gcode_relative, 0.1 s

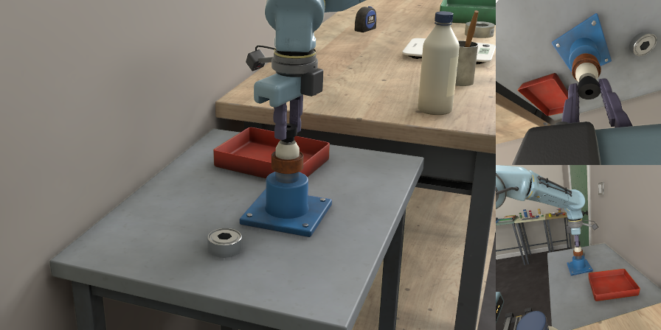R 605 186 154, 1 0 -100, 26 97 0, 28. Camera 262 1191 555, 35 -84 -41, -92 -38 -1

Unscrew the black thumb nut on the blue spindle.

G91 G1 X0.0 Y0.0 Z0.0 A0.0 B0.0 C0.0 S38.6
